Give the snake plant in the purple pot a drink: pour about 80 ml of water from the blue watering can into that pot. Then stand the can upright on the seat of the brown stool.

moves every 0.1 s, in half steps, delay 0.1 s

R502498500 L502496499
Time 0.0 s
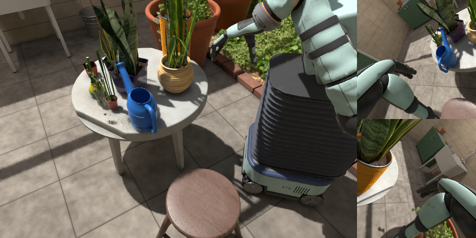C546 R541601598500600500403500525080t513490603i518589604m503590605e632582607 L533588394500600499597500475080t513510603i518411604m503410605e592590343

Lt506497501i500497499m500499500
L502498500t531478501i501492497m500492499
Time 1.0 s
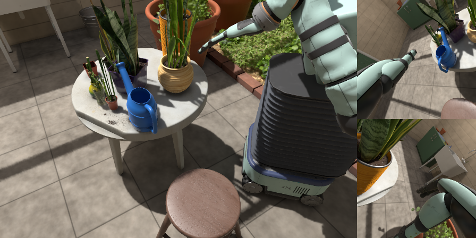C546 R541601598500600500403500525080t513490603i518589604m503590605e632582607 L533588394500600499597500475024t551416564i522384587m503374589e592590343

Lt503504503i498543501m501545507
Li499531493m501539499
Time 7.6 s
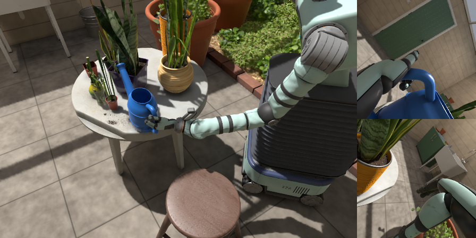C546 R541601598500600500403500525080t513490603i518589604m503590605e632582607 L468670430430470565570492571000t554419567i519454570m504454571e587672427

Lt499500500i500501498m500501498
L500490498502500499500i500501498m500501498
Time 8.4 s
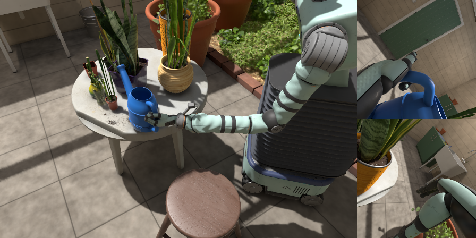C546 R541601598500600500403500525080t513490603i518589604m503590605e632582607 L469663428427472562567484572000t549418566i519456570m504456566e589673417

L504442483498500493500m500501497
L504442483492502492500i500501494m500501496
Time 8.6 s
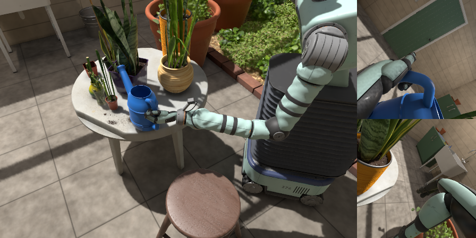C546 R541601598500600500403500525080t513490603i518589604m503590605e632582607 L469657426425476562566481572000t547416566i518457571m504457564e588670399

L504446483488504491500t499500500m500501496
L504454484487504493500m500500497e475458430
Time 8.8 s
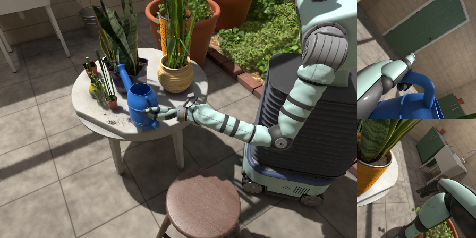C546 R541601598500600500403500525080t513490603i518589604m503590605e632582607 L469653425425480563566481573000t546416566i518458570m504457562e586668392

L503464488489502495500m500500497e482468456
L504474493494502499500m500500497e486480474
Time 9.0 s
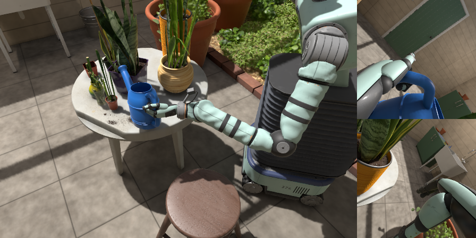C546 R541601598500600500403500525080t513490603i518589604m503590605e632582607 L469648423425487565566483573000t546416565i518458570m504458560e584662383

Le492492492
Lm500500497
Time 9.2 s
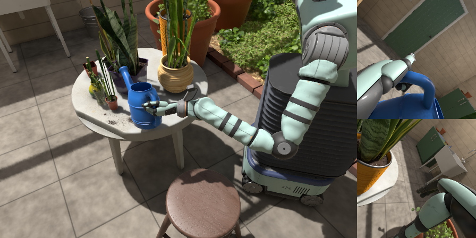C546 R541601598500600500403500525080t513490603i518589604m503590605e632582607 L470646422425491566567485573000t545416565i518458570m504458559e582659378

hold
hold
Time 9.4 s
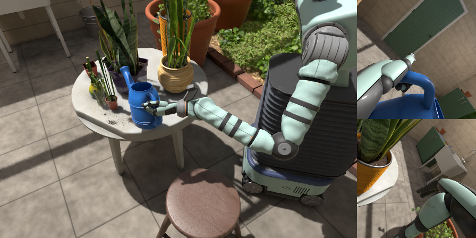C546 R540601598500600500403500525080t513490603i518589604m503590605e632582607 L470646422426491566567485573000t545416565i518458570m504458559e582659378

L502492500506500501500m500500498
L500490500
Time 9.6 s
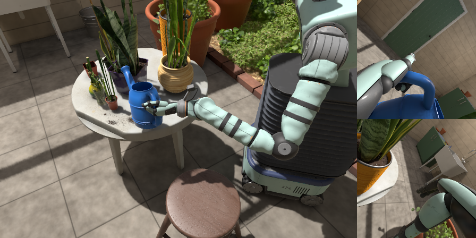C546 R541601598500600500403500525080t513490603i518589604m503590605e632582607 L470646422426491566567485573000t545416565i518458570m504459559e582659378

L495478505500500498500
L487466511498500493500i500500496
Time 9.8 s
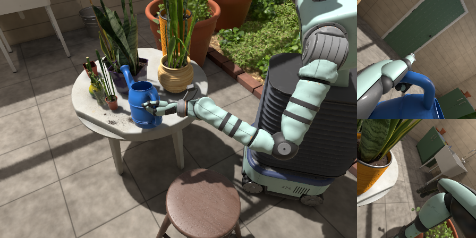C546 R541601598500600500403500525080t513490603i518589604m503590605e632582607 L469646423425491566567484573000t545416565i518458570m504459558e581658377

L483454518495502488500
L484450523493502488500
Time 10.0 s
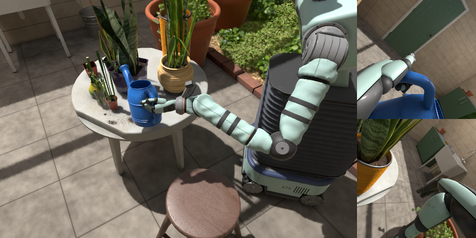C546 R541601598500600500403500525080t513490603i518589604m503590605e632582607 L467642424425495566566483573000t545416565i518458570m504459559e575653374

L491456520492500492500
L498468516493500494500
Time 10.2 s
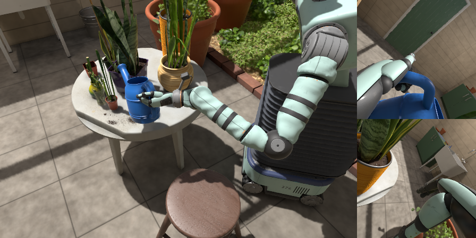C546 R540601598500600500403500525080t513490603i518589604m503590605e632582607 L465638427426501567566483574000t545416566i518458570m504459559e570648372

hold
hold
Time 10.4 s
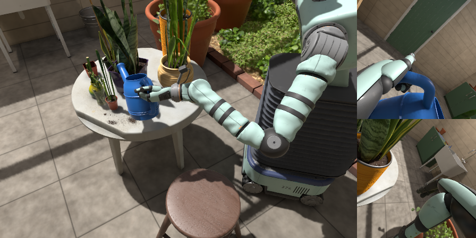C546 R540601598500600500403500525080t513490603i518589604m503590605e632582607 L465636428425505567565484574000t545416566i518458570m504459559e569646372

L502492499
hold
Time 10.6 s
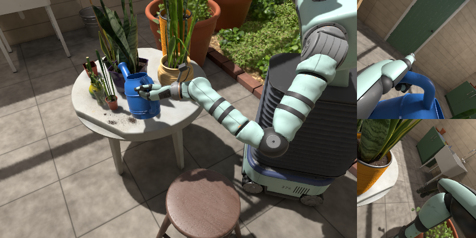C546 R541601598500600500403500525080t513490603i518589604m503590605e632582607 L465636428426505567565484574000t545416566i518458570m504459559e568646372

hold
hold
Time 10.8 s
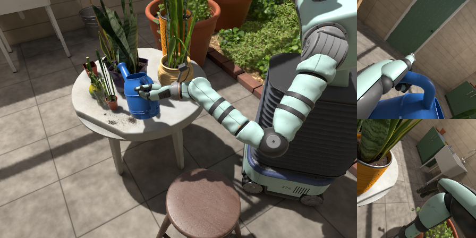C546 R541601598500600500403500525080t513490603i518589604m503590605e632581607 L465636428426505567565484574000t545416566i518458570m504459559e568646372

L504494501
L506492501
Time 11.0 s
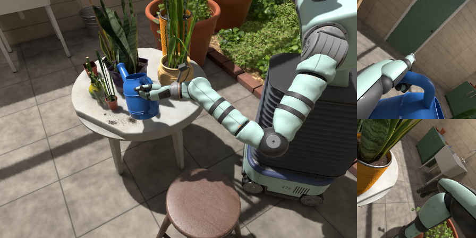C546 R541601598500600500403500525080t513490603i518589604m503590605e632581607 L465636428426505567565484574000t545416566i518458570m504459559e568646372

L504492501500500500500
hold
